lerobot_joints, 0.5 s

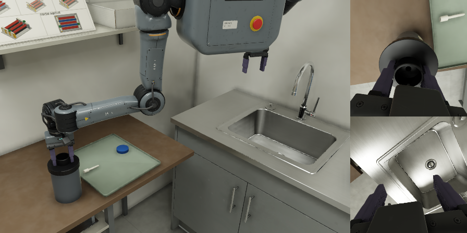R joints -45 120 9 129 -46 -6 141, 315 -377 370, 0 0 -100, 0 -100 0, 94. L joints 0 -3 90 93 -65 -89 -22, 108 576 173, 1 0 -100, 5 -100 0, 51. Torso joints 762. Base. Camera -928 558 888, 81 -34 -47, -36 -93 4
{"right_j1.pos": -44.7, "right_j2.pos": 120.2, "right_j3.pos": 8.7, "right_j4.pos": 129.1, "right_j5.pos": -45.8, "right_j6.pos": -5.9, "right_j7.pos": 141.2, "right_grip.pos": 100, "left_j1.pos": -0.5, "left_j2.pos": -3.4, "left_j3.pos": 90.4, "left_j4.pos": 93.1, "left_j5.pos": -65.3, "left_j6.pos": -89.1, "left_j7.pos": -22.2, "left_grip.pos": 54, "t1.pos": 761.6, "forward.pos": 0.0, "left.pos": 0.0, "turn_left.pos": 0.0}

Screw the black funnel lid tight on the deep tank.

{"right_j1.pos": -43.4, "right_j2.pos": 119.8, "right_j3.pos": 8.0, "right_j4.pos": 129.3, "right_j5.pos": -46.4, "right_j6.pos": -5.6, "right_j7.pos": 140.9, "right_grip.pos": 100, "left_j1.pos": -5.1, "left_j2.pos": -3.0, "left_j3.pos": 85.2, "left_j4.pos": 90.9, "left_j5.pos": -66.8, "left_j6.pos": -84.8, "left_j7.pos": -23.9, "left_grip.pos": 42, "t1.pos": 760.0, "forward.pos": 0.0, "left.pos": -0.1, "turn_left.pos": 0.0}
